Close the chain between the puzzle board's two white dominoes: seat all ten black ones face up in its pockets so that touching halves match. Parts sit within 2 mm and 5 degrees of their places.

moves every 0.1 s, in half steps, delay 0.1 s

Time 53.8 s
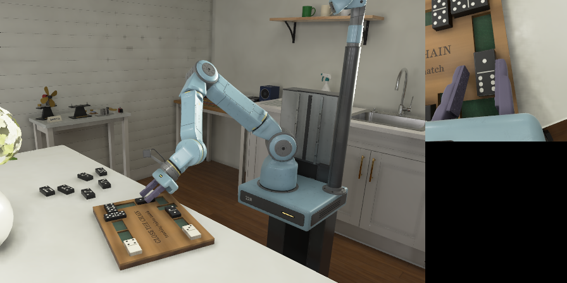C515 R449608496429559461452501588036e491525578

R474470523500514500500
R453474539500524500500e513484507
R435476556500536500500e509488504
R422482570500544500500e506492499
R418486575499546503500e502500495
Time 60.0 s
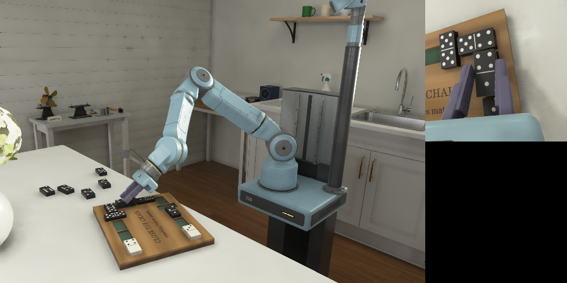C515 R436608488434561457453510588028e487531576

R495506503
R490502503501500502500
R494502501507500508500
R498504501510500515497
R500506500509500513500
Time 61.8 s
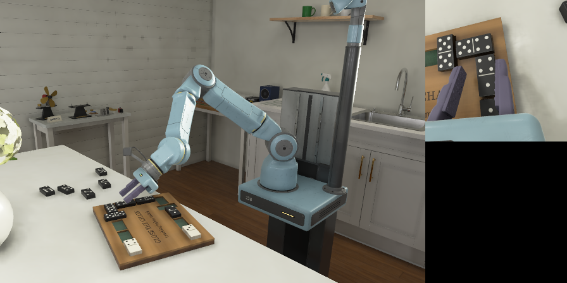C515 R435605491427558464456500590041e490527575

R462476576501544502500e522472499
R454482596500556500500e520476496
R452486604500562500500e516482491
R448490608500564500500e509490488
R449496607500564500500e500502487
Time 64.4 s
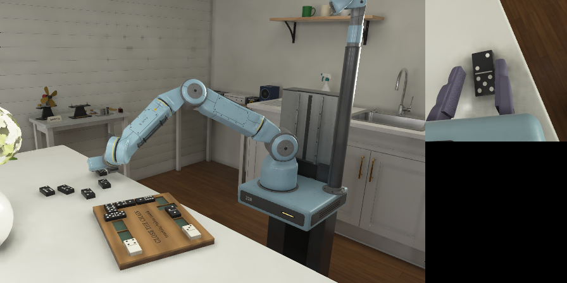C515 R402612562454557568583500556039e482541569

R497500499
R496500497
hold
hold
hold
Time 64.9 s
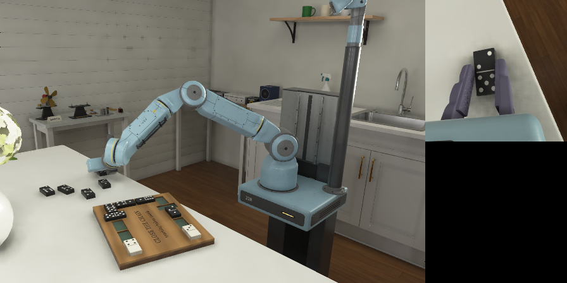C515 R401613562454557568583500556028e481541569

R500486500
R501470497500498500500
R504458486500488500500e514472513
R507460471500476500500
R510472456498464501500
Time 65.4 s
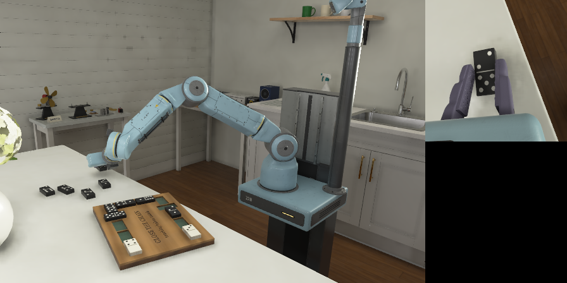C515 R402606559450557565579500561028e483538570

R513486440498454501500
R515490428498444501500e519466526
R519486421498438501500e518468533
R521484418497436499500e517472536
R523486417497436499500e513480536
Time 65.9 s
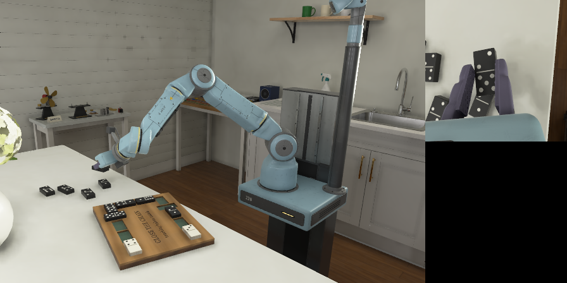C515 R406602542425557533541502591028e489528576

R523490417497434499500e508488536
R523490417497434499500e504496537
R525492416499436498500e497504536
R527494417499434498500
R527496417497434499500
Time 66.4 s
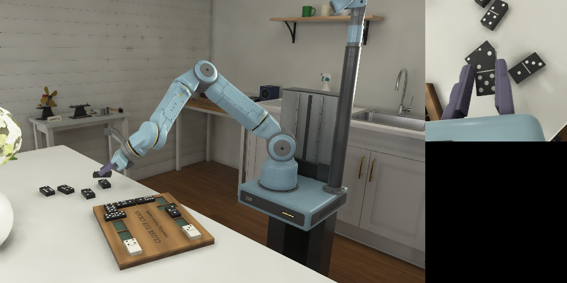C515 R412599518421558483481503598028e491525585

R527496419496436497500
R527498419498436496500
R529500423501438497500
R526502431499444498500
R523500437498450496500
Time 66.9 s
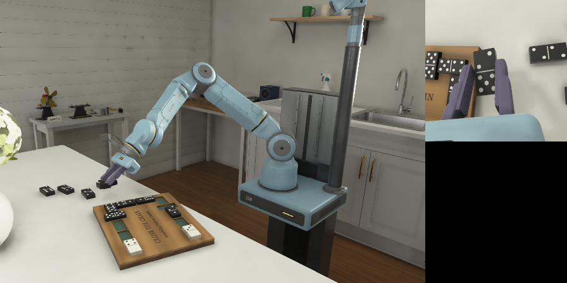C515 R420598497445559441430505571028e489527586

R523500442498450496500
R529496436499448498500
R528502439499448498500
R527504437501448497500
R530506438501446497500
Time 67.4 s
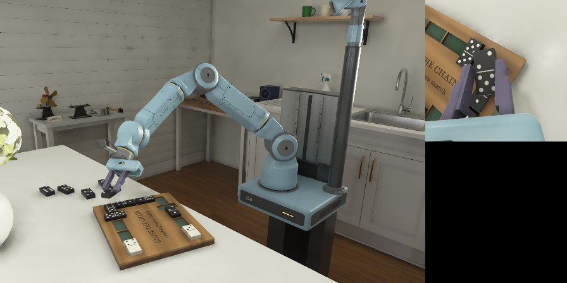C515 R427598480479559422405507530028e492526568

R530506438501446497500
R527508442501448497500
R527510444501450497500
R527510449501454497500
R524510453501456497500
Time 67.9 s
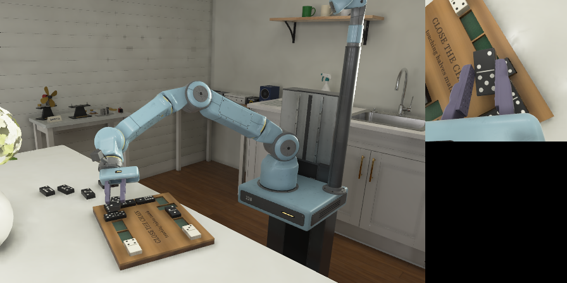C515 R435600464519560423402508482028e486540553

R521512459501462497500
R516514466501470497500
R511512478500480500500
R508510486500488500500
R505508493500492500500
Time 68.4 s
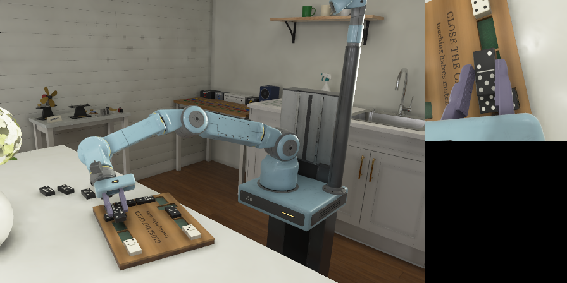C515 R439604455541561432411509455028e483559539

R502506495
R499502498
hold
hold
R500504500499500498500
R500506500498498496500
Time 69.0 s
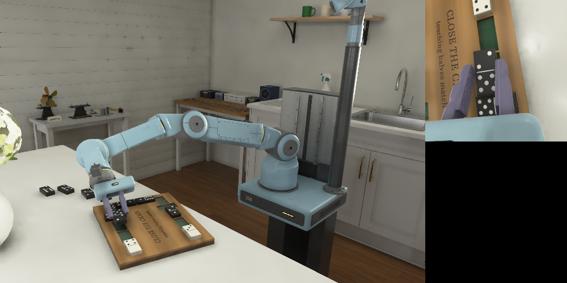C515 R440605454543561433412509453028e483563537

R500512500
R501518502
R501516502
R500510500
R497504495
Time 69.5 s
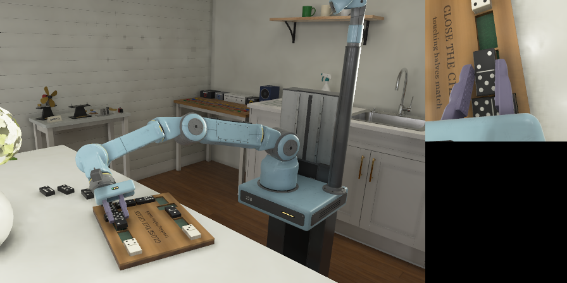C515 R440608454544560433413510452028e482565537

R498502492
R499504494492500507500
R500506500485500510497
R501504502487500509500
R501502502491500505510
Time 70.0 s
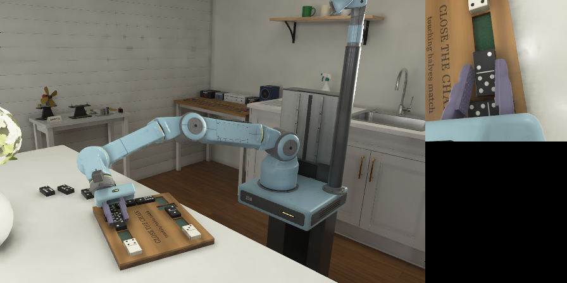C515 R440609454542557430413504452028e482564539

R499500503496500502508
R498500501
hold
hold
hold
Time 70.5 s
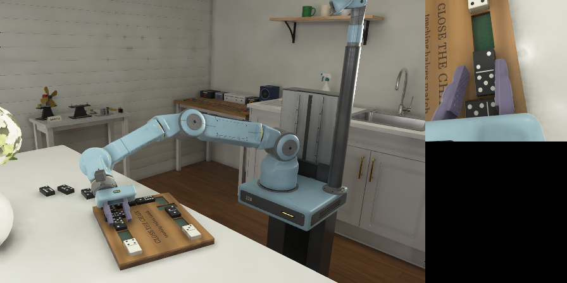C515 R440609454540556428413501451036e481562540

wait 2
R500484500
R498470501500502500533
R487466514500508500500
R471470530500514500500
R453472548500524500500e490464553
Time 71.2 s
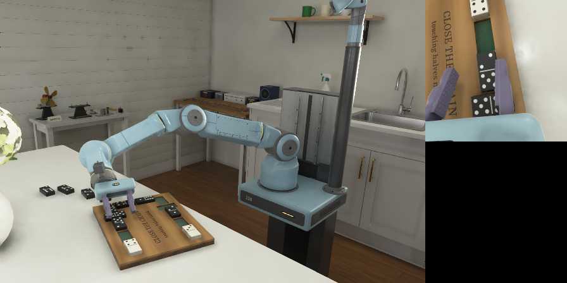C515 R437603457536556425410501457064e482557544

R442476561500530500500e492460564
R430482577498536501500
R423486581500540500500
R420490587500542500500
R419494585500542500500
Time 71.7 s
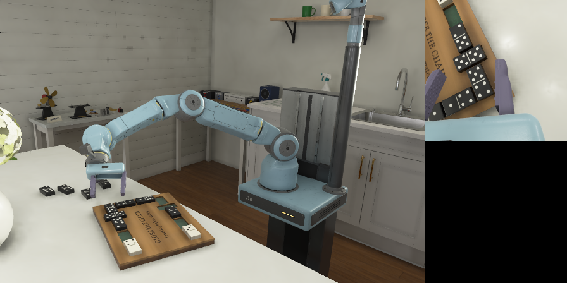C515 R420598475512556418401501486069e480549558

R420498587500542500500
R422500586500542500500
R422504586500542500500
R418508588501544502500
R419510590501544502500
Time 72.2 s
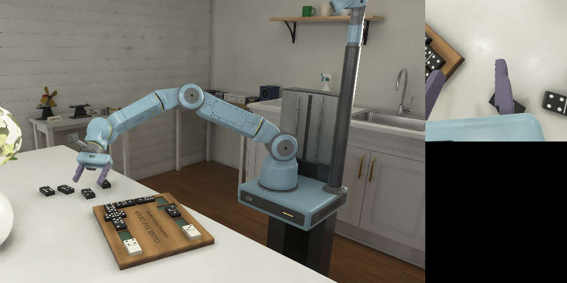C515 R398598499479556420403501525069e480544570

R423514588498542501500
R429520578498536501500
R440522565501532502500
R459522545501524502500
R473518530500514500500e492518514
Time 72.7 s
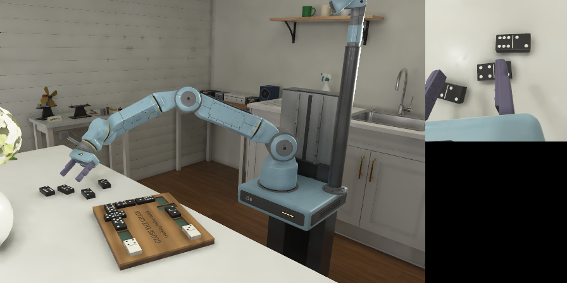C515 R379603519453556431418500557069e478547576

R486514517500506500500
R494510506
hold
hold
hold
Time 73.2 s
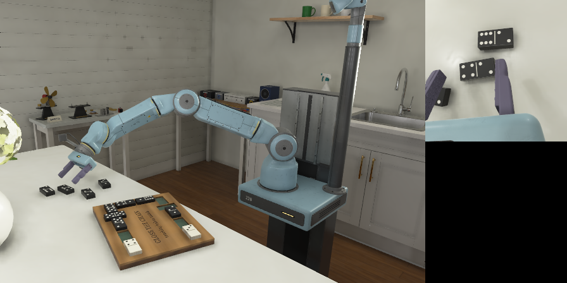C515 R377606523450555433420500560069e476550578

R502500499
hold
R497508495500502500500
R492522486
R492532481
R497528490
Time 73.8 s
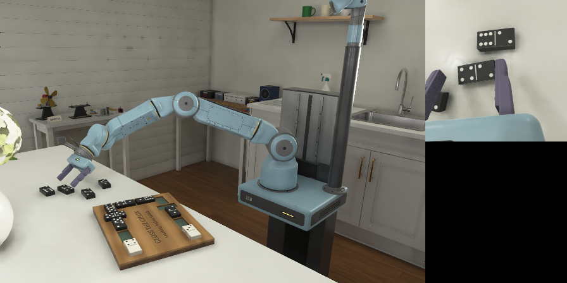C515 R376609521450556434421500561069e476552577

R499518498500500500490
R500508500
R504504498500500500485
R505500497
hold
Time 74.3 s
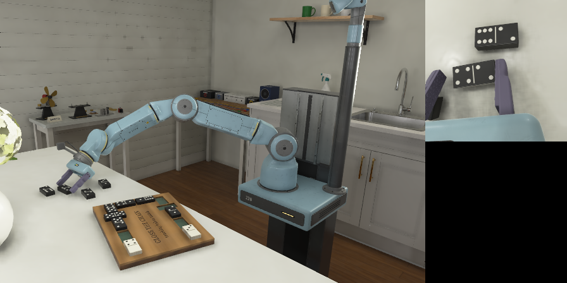C515 R376612520450556434421500561069e475555577

hold
hold
hold
hold
R500486500
R502472499
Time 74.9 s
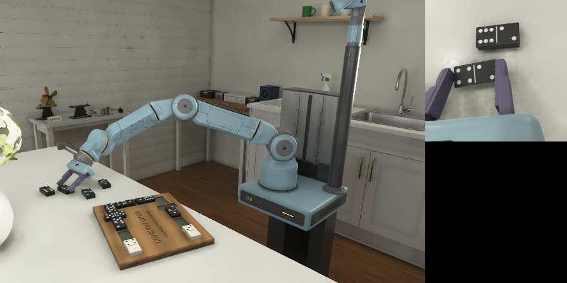C515 R376612519450556434421500561056e475554577

R509462500500504500500
R518462499500510500500
R527474499500518500500
R536490499500522500500
R542496498500524500500
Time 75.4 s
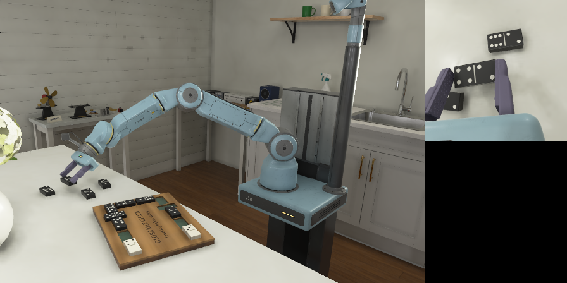C515 R382604519442556440428500570056e480542578

R545492498500526500500
R545490498500526500500
R543492499500526500500
R546496500500528500500
R552496499500530500500
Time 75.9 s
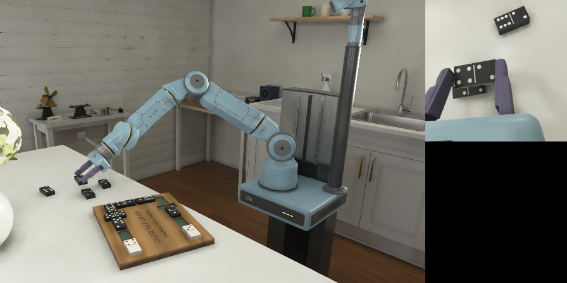C515 R393602519430556455446500584056e484535587

R561496499500534500500
R565498499500538500500
R572504499500542500500
R577508499500546500500
R575510500500544500500
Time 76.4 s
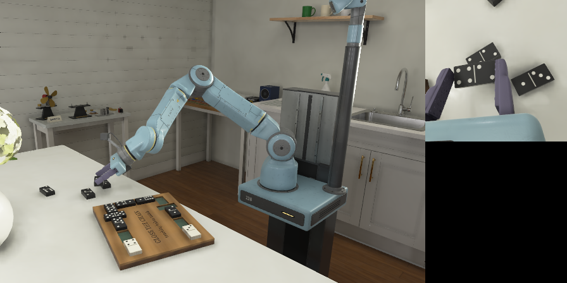C515 R411603519419556481478501598056e487530588

R566512500500540500500
R551508502500532500500
R534506500502522499500
R517516502
R504526500500504500500
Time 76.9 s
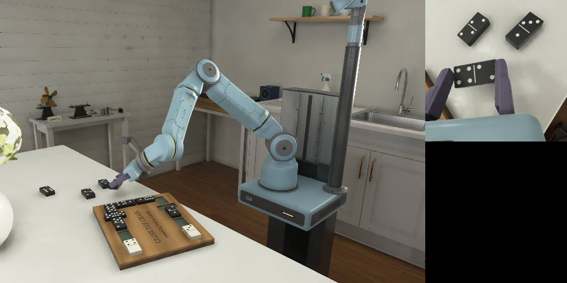C515 R425606519417556505507500600056e492524574

R500520500
hold
hold
R499512503
R499524503502502499500e486520499
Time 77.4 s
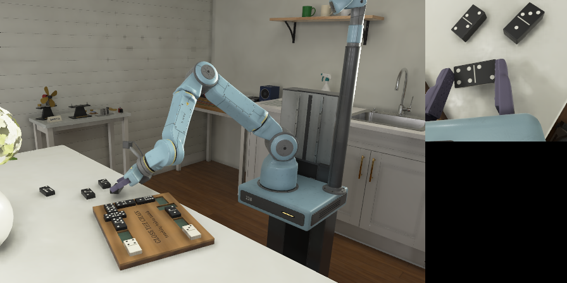C515 R425608519417556506507501600056e491526573

R498524501
R498516501
R500508500
R500504500500500500511
R501502502
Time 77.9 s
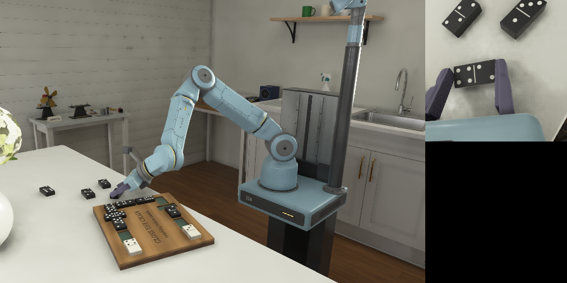C515 R425613519417556507508500600056e489529572

hold
R499500503
hold
hold
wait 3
R500486500
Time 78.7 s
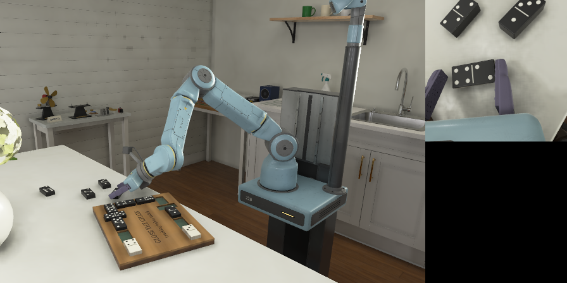C515 R425613519418556507508500600067e489529573

R500472500500498500474
R499466498500490500500
R498472496500482500500
R494480494500470500500
R493488492500458500500e498502563
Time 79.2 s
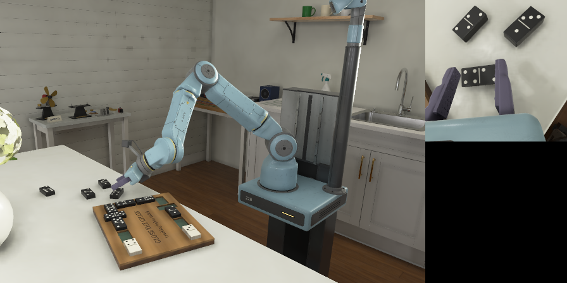C515 R425607519417556501501500600042e491525576

R492490490500448500500e495508578
R492490490500442500500e496512580
R494490489500440500500e496514575
R495492491500440500500e496518568
R495494491502444499500e495520557
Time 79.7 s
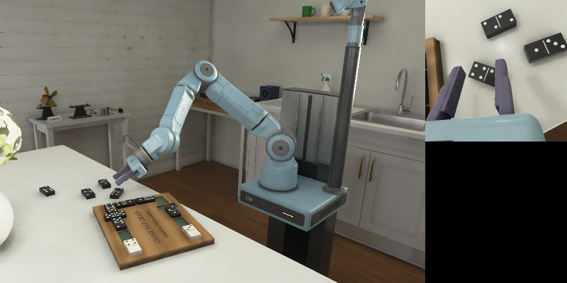C515 R423604516426556463455500589041e491526594

R496498493502446499500e493522542
R496498493499450498500
R497500495499452498500
R497502495500452500500
R498504496500454500500
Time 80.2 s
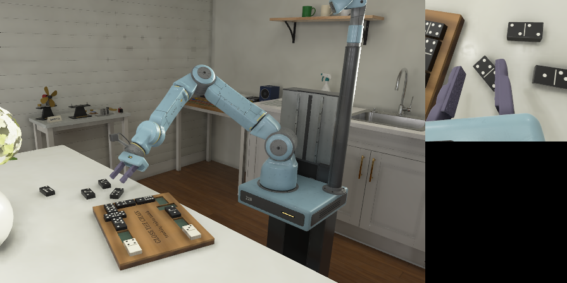C515 R422602514455557431416500554041e489532605

R498506496500454500500
R500506496500456500500
R500510496501462497500
R499510498501468497500
R501510497500476500500
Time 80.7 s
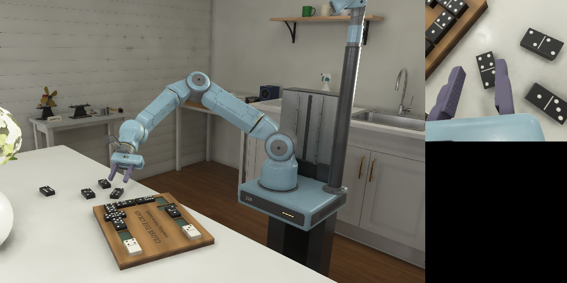C515 R421604514483557419402500520041e485538604

R500508500500486500500
R500506500
R499504498500498500500
hold
hold
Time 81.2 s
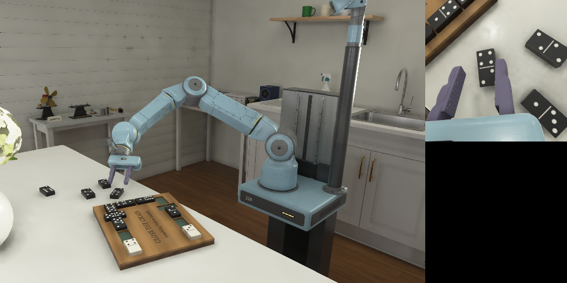C515 R421606513493557418400500508041e482542602

hold
R501516490499500498500
R500530479
R500532484
R502522495500500500490e491520505
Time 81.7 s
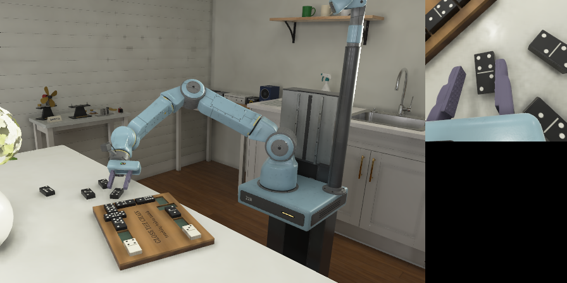C515 R421610510494557418400501507041e481545601

R501514502
R500508500500500500485
R503500501
R504500500
hold
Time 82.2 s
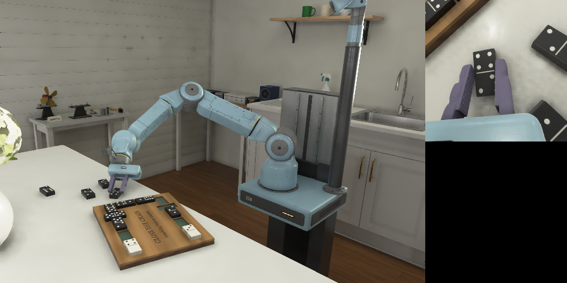C515 R422613510494557418400500507028e479548602

hold
hold
R500484500
R503468496
R508460482500496500500
R514462463501490497500
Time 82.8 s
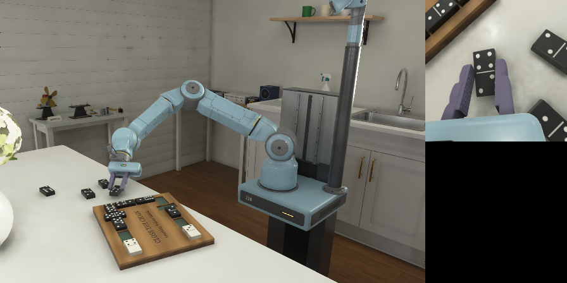C515 R422609510494557418400500508028e481545601

R519468439501486497500
R528476421503482496500
R534480404503478496500
R539482392503474496500
R539488392503474496500e491522409
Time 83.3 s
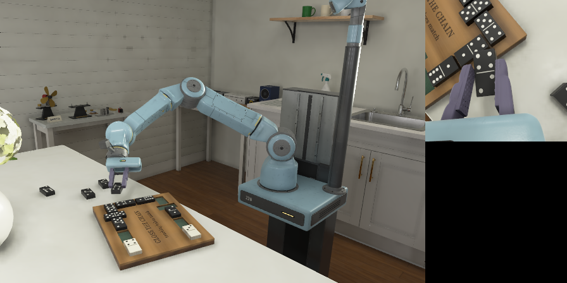C515 R429601492508558419400503493028e480542586

R541490391503474496500e494530405
R539494392503474496500e497536399
R537500393504476498500e502542392
R537508396504476498500e508552389
R534510404503478496500
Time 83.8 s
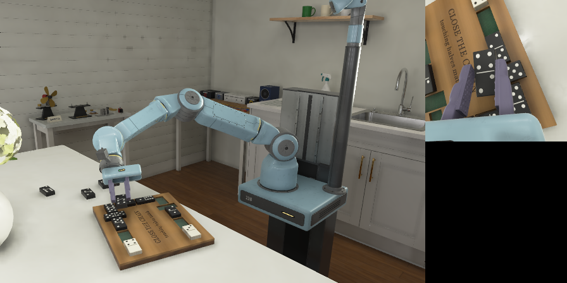C515 R439599463529559425405507469028e479550559

R528512418503480496500
R523518437502486499500
R514516458500490500500
R507514476500494500500
R502512487
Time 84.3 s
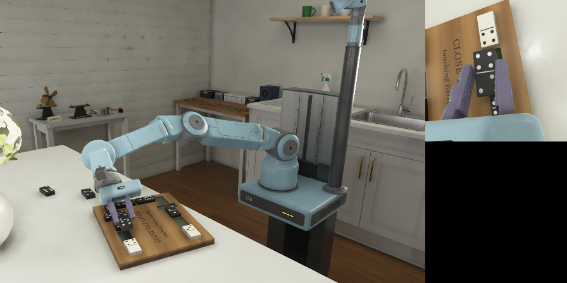C515 R447603442543560433412509453028e484568532

R502506495500500500500
hold
hold
hold
R502504499500498500500
R502510499501498497500
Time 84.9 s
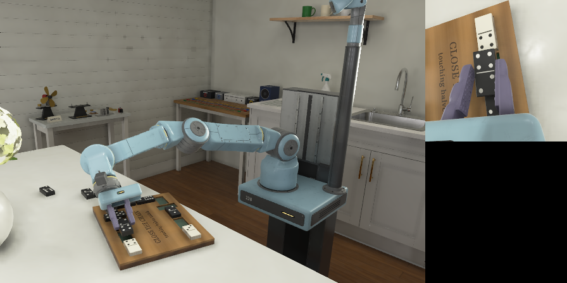C515 R447605441543560433412510453028e485569531

R502516499501498497500
R501518502
R501516502
R500510500
R499506494
